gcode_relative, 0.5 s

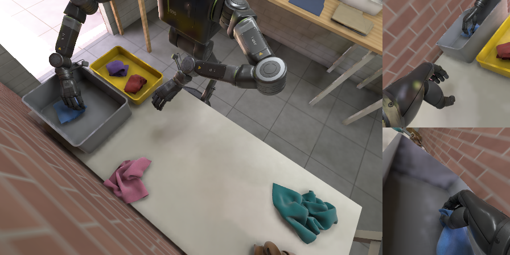R 609 -208 48, 21 33 -92, 49 78 39, 9, tips 16 38 124, 22 61 126, 4 63 127, -13 59 122, -27 57 109. L 374 139 148, 14 -6 -99, -91 38 -15, 50, tips 15 -14 124, 21 -79 125, 4 -79 125, -13 -80 122, -27 -82 110. Base. Camera 709 492 892, -38 -20 -90, -60 80 7

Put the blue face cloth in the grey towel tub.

T1 G91 G1 X3.0 Y6.0 Z2.7 A0.0 B0.0 C0.0 S24.7
T1 M100 (thumb) -0.6 -16.5 1.6
T1 M100 (index) 0.0 10.0 1.0
T1 M100 (middle) 1.0 8.7 0.0
T1 M100 (ring) 0.0 7.5 0.0
T1 M100 (little) 0.1 8.5 0.0
T2 G91 G1 X0.0 Y0.0 Z0.0 A0.0 B0.0 C0.0 S50.0
